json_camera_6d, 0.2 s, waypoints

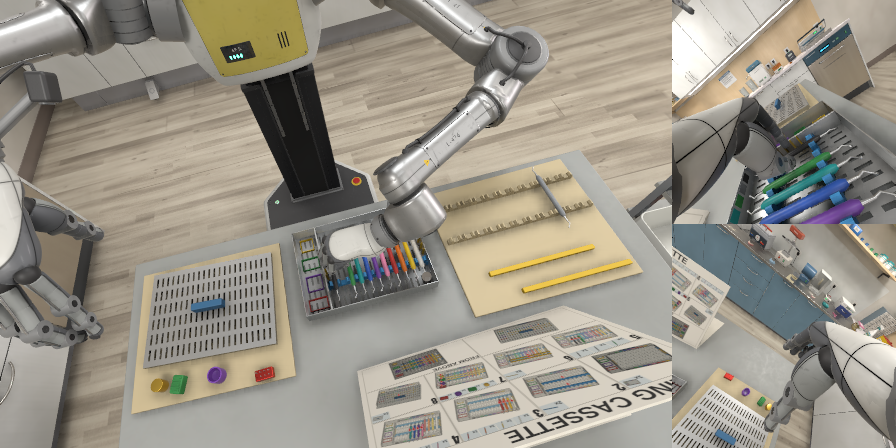R -278 61 390, 14 48 87, 21 84 -50, 104, tips 9 -10 133, 25 112 135, 7 113 135, -11 113 131. L -5 84 745, -22 54 81, 95 -8 31, 8, tips 16 -34 134, 17 -66 135, 7 -49 68, -11 -47 61. Base. Camera 721, -15 -48 -87
{"right": {"position": [-0.278, 0.061, 0.390], "rotation": [0.967, -0.252, -0.021, 0.208, 0.841, -0.499], "gripper": 0.104, "thumb": [0.009, -0.010, 0.133], "index": [0.025, 0.112, 0.135], "middle": [0.007, 0.113, 0.135], "ring": [-0.011, 0.113, 0.131]}, "left": {"position": [-0.005, 0.084, 0.745], "rotation": [-0.230, -0.839, 0.494, 0.948, -0.077, 0.310], "gripper": 0.008, "thumb": [0.016, -0.034, 0.134], "index": [0.017, -0.066, 0.135], "middle": [0.007, -0.049, 0.068], "ring": [-0.011, -0.047, 0.061]}, "base": [0.000, 0.000, 0.000]}

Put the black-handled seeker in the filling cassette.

{"right": {"position": [-0.278, 0.061, 0.390], "rotation": [0.967, -0.252, -0.021, 0.208, 0.841, -0.499], "gripper": 0.104, "thumb": [0.009, -0.010, 0.133], "index": [0.025, 0.112, 0.135], "middle": [0.007, 0.113, 0.135], "ring": [-0.011, 0.113, 0.131]}, "left": {"position": [-0.006, 0.084, 0.745], "rotation": [-0.230, -0.839, 0.494, 0.948, -0.077, 0.310], "gripper": 0.008, "thumb": [0.015, -0.034, 0.134], "index": [0.016, -0.068, 0.136], "middle": [0.007, -0.047, 0.071], "ring": [-0.011, -0.045, 0.064]}, "base": [0.000, 0.000, 0.000]}
